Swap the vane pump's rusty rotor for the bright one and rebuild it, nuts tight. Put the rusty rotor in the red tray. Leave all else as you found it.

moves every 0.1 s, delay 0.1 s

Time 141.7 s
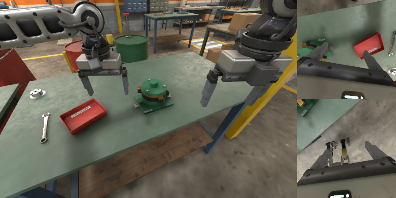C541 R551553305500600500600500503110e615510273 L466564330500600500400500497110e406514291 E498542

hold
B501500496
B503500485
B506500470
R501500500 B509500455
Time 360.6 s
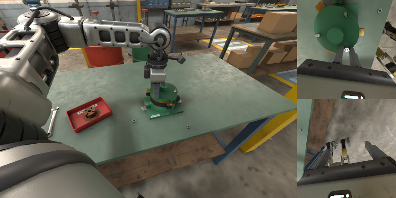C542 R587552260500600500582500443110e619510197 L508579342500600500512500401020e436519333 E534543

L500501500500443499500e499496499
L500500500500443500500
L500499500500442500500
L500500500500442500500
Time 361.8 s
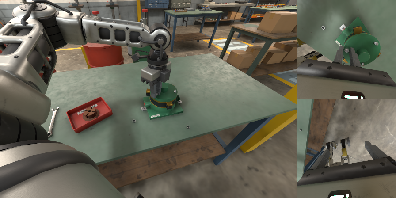C542 R587552260500600500582500443110e619510197 L508579342500600500566500575020e436516333 E534543

hold
L500500500500500500480
hold
hold
hold
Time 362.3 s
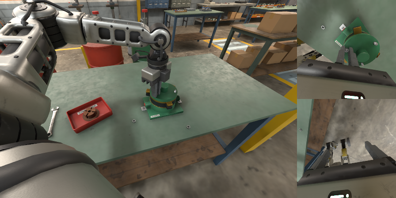C543 R587552260500600500582500443110e619510197 L508579342500600500565500576012e436516333 E534543

L499500499500510500500
L499500499500532500500
L499500499500550500500
L499500499500557501500
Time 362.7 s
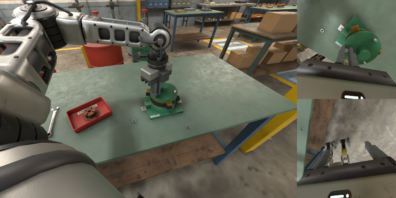C543 R587552260500600500582500443110e619510197 L508579342500600501580499560012e436517333 E534543

L499500499500558501500e500500500
L499500499500558501500
L499500499500558501500
L499500499500558501500
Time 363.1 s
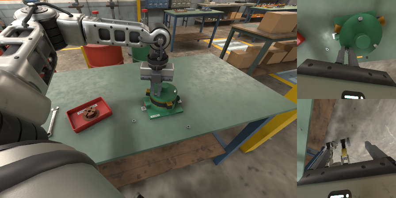C543 R587552260500600500582500443110e619510197 L508579342500600500598500478012e436517333 E534543

L498500499500558500500e500501500
L498500499500558500500
L498500499500558501500
L498500499500558501500
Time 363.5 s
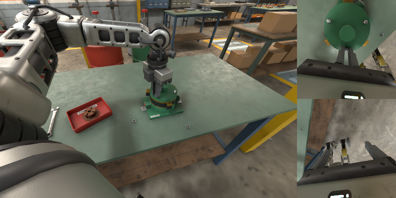C542 R587552260500600500582500443110e619510197 L508579342501600500546500411012e436519333 E534543

L498500499500558501500e500501500
L498500499500558501500
L498500500500559501500
L498500500500559501500
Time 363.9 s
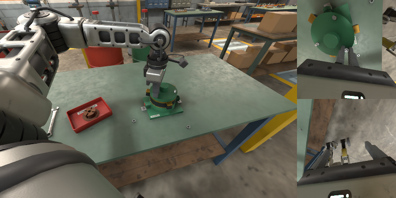C542 R587552260500600500582500443110e619510197 L508579342501600500462500408012e436520333 E534543

L498500500501558501500e500500500
L498500500501558501500
L498500500500558501500
L498500500500558501500
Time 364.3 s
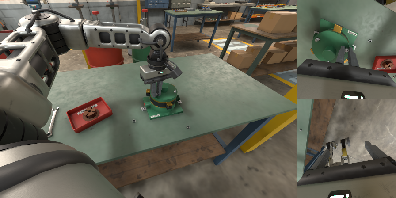C542 R587552260500600500582500443110e619510197 L508579342500600500404501471012e436521334 E534543

L499500500500558500500e500501500
L499500500500558501500
L499500500501558501500
L499500500500557500500e500501500
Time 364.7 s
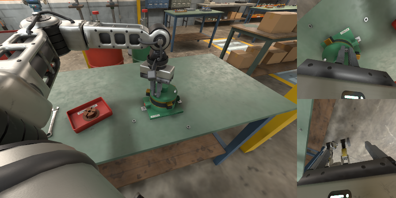C542 R587552260500600500582500443110e619510197 L508579342500600500416500555012e436522334 E534543

L499500500500548500500
L499500500500526500500
hold
hold
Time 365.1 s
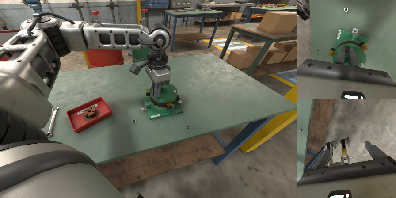C542 R587552260500600500582500443110e619510197 L508579342501600500468500595012e436522334 E534543

L499500500500500500510
L499500500500500500508
L500500500500498500500
L500500500500480500500
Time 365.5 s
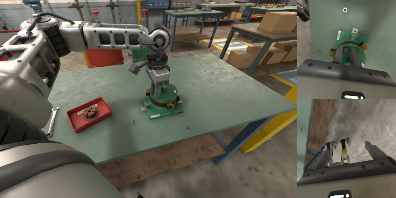C542 R587552260500600500582500443110e619510197 L508579342501600500469500595021e436522334 E534543

L500500500500457500500
L500500500500445500500e502497500
L500500500500443500500
L501500500500443500500
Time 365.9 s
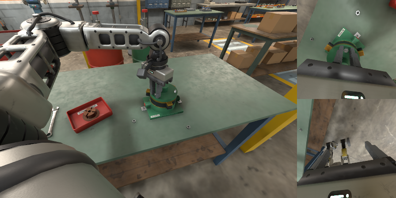C542 R587552260500600500582500443110e619510197 L507579342500600500424500565020e436522334 E534543

L500500500499443500500e501497500
L500500500500443499500
L500500500500443499500
L500500500500442500500e501498500
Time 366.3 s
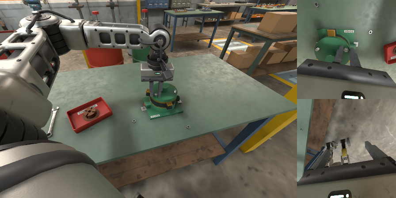C542 R587552260500600500582500443110e619510197 L508579342500600500401500484020e436521334 E534543

L500500500500442500500
L500500500500443500500
L500500500500443500500e499495499
L500500500500443499500
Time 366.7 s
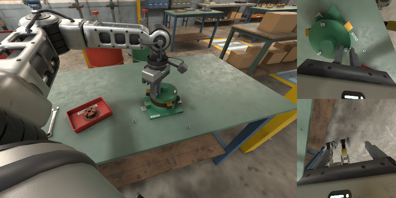C542 R587553260500600500582500443110e619510197 L508579342500600500449500414020e436521334 E534543

L500499500500443499500
L500499500499443500500
L500500500499442500500
L501501500500442500500e501497500
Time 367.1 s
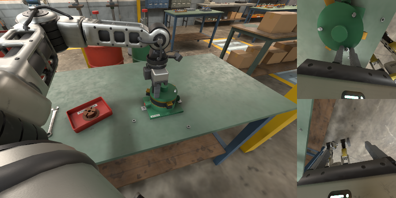C542 R587552260500600500582500443110e619509197 L507579342500600500533500405020e436519333 E534543

L500500500500443500500
L500499500500443500500
L500500500500443500500e499495499
L500500500500443500500
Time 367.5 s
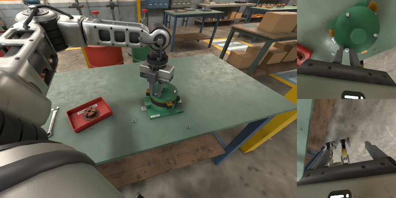C542 R587552260500600500582500443110e619510197 L508579342500600500594500465020e436518333 E534543

L500500499500443500500
L500501500500443500500
L500500500500444500500
L500500500500462500500e502497500
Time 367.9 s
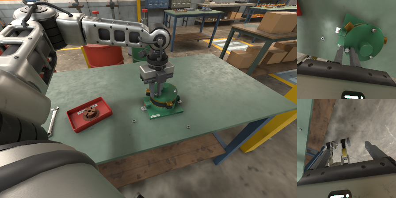C542 R587552260500600500582500443110e619509197 L508579342500600500587500549020e436517333 E534543

L500500500500485500500
hold
hold
L500500500500501500480
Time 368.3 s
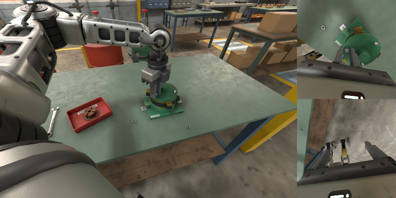C542 R587552260500600500582500443110e619510197 L508579342500600500566500575020e436516333 E534543

hold
hold
hold
L499500499500501500500
L499500499500519500500
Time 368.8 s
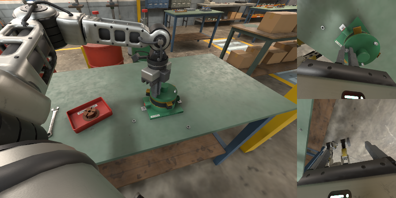C542 R587552260500600500582500443110e619510197 L508579342500600500566499575012e436516333 E534543

L499500499500543501500
L499500499500555501500
L499500499500558501500e500500500
L499500499500558501500
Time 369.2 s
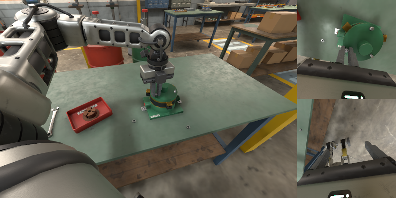C543 R587552260500600500582500443110e619510197 L508579342500600501598499521012e436518333 E534543

L499500499500558501500
L499500499500558501500
L498500499500558501500e499501500
L498500499500558501500
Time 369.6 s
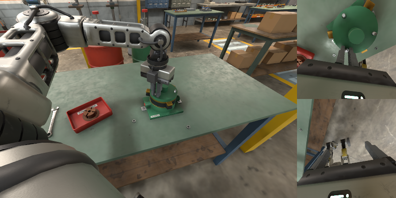C543 R587552260500600500582500443110e619510197 L508579342500600501579500439012e436519333 E534543

L498500499500558501500
L498500499500558501500
L498500499500558501500e500500500
L498500499500558501500
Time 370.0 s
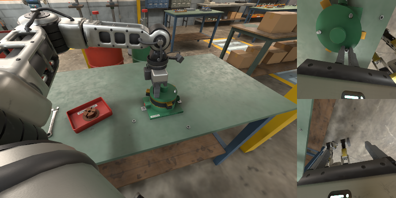C543 R587552260500600500582500443110e619510197 L508579342501600500504500400012e436520333 E534543

L498500500500558501500
L498500500500558501500
L498500500500558501500
L498500500501558501500e501500500
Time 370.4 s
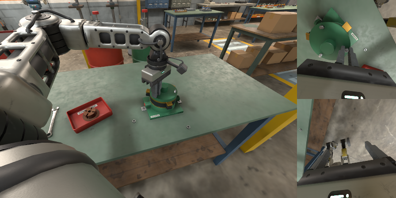C542 R587553260500600500582500443110e619510197 L508579342501600500426501433012e436521334 E534543

L498500500501558501500
L498500500500559501500
L498500500500558501500e500500500
L499500500500558501500
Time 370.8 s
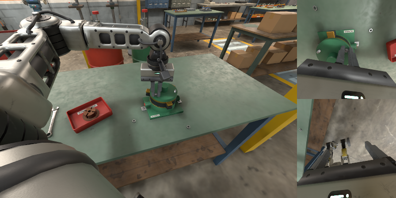C542 R587552260500600500582500443110e619510197 L508579342501600500401501514012e436521334 E534543

L499500500500558501500
L499500500500557500500
L499500500500556500500e500501500
L499500500500538500500
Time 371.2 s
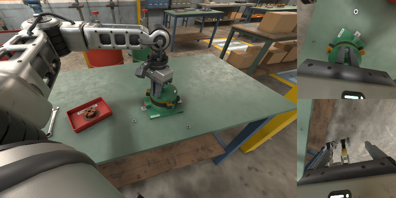C542 R587552260500600500582500443110e619510197 L508579342501600500447500585012e436522334 E534543

L499500500500515500500
hold
hold
L499500500500499501510
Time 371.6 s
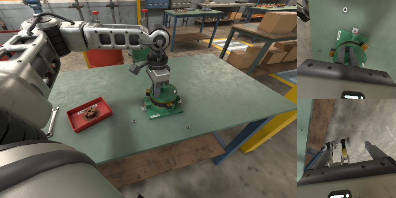C542 R587552260500600500582500443110e619510197 L508579342501600500469500595012e436522334 E534543

L499500500500499501508
hold
hold
L501500500500498500500
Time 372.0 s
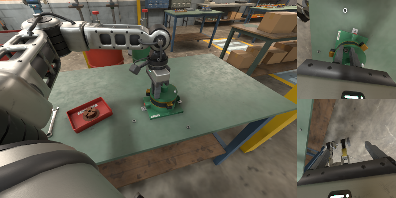C542 R587552260500600500582500443110e619510197 L507579342500600500468500595020e436522334 E534543

L500500500500480499500
L500500500500458499500
L500500500500446500500e501497500
L500500500500443500500
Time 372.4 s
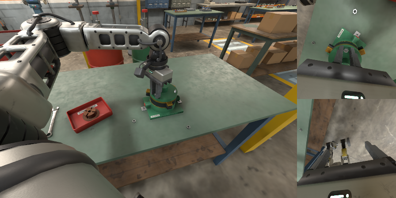C542 R587552260500600500582500443110e619510197 L508579342501600500432500574020e436522334 E534543

L500500500500443500500
L500500500500443500500e501498500
L500500500500442500500
L500500500500442500500
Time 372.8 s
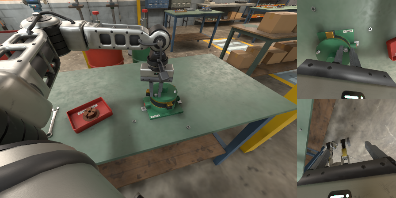C542 R587553260500600500582500443110e619510197 L508580342500600500400500495020e436522334 E534543

L500500500500443499500e499496499
L500500500500443499500
L500499499499443500500
L500500500500443500500
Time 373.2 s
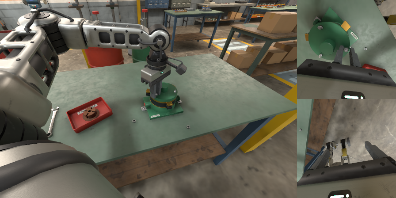C542 R587552260500600500582500443110e619510197 L507579342500600500439500420020e436520334 E534543

L500500500500443500500e501498500
L500500500500443500500
L500500500500442500500
L500501500500442500500e499495499
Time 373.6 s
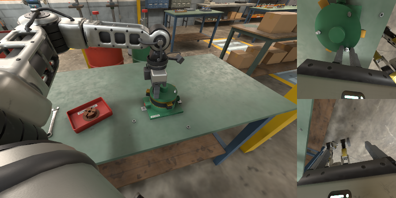C542 R587553260500600500582500443110e619510197 L508579342500600500522500402020e436520334 E534543

L500500500500443499500
L501499500500443499500
L500500500500443500500
L500500500500443500500
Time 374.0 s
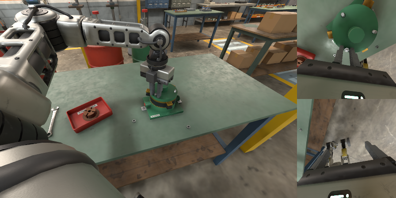C542 R587552260500600500582500443110e619510197 L508579342501600500589500454020e436518333 E534543

L500500500499443500500e502496500
L500500500499443500500
L500500500500442500500
L500500500500444500500
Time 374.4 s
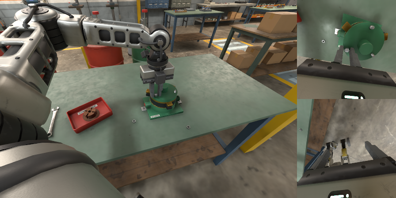C542 R587553260500600500582500443110e619510197 L508580342500600500592500539020e436518333 E534543

L500500500500462500500e500496499
L500500500500485500500
hold
hold
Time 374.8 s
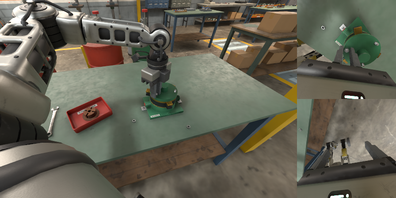C542 R587552260500600500582500443110e619510197 L508579342500600500566500575020e436516333 E534543

L500500500500501500480
hold
L500500500500500500500
hold
L499500499500501500500
L499500499500519500500
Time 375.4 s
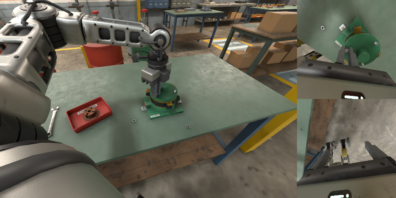C542 R587552260500600500582500443110e619509197 L508579342500600500566500575012e436516333 E534543

L499500499500541500500
L499500499500553501500
L499500499500556501500
L499500499500556501500e499499500
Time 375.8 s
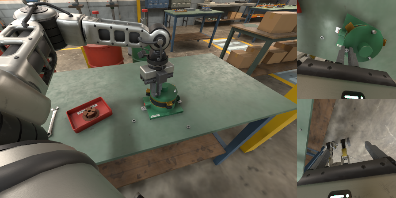C543 R587552260500600500582500443110e619509197 L508579342501600500594499533012e436517333 E534543

L499500499500556500500
L499500499500556500500
L498500499500556501500
L498500499500556501500
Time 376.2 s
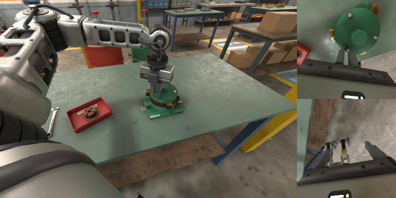C542 R587552260500600500582500443110e619510197 L508579342501600500588499452012e436518333 E534543

L498500499500556501500e500501500
L498500499500556501500
L498500499500556501500
L498500499500556501500e499501500
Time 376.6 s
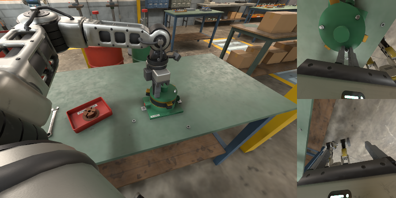C542 R587552260500600500582500443110e619510197 L508579342500600500522500403012e436519333 E534543

L498500499500556500500
L498500500500556500500
L498500500500556501500
L498500500501556501500e500500500
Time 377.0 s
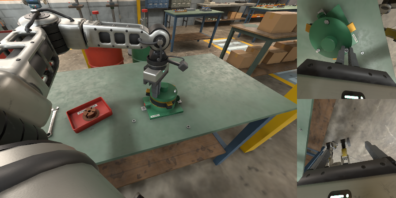C542 R587552260500600500582500443110e619509197 L508579342501600500442500419012e436520333 E534543

L498500500501556501500
L498500500500556501500
L498500500500556501500
L499500500500556501500e500499500
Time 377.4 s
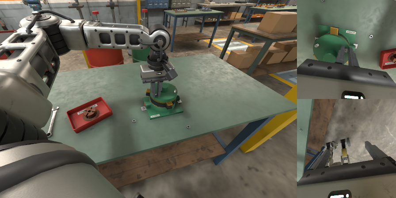C542 R587552260500600500582500443110e619510197 L508579342501600500401501489012e436521334 E534543

L499500500500556501500
L499500500500556500500
L499500500500554500500
L499500500501536500500
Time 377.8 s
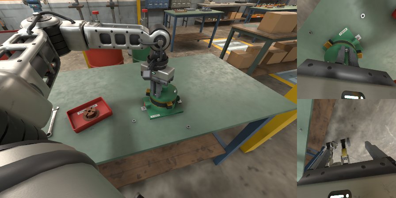C542 R587552260500600500582500443110e619510197 L508579342500600500426500568012e436522334 E534543

L499500500501514500500
L499500500500504500500
hold
hold
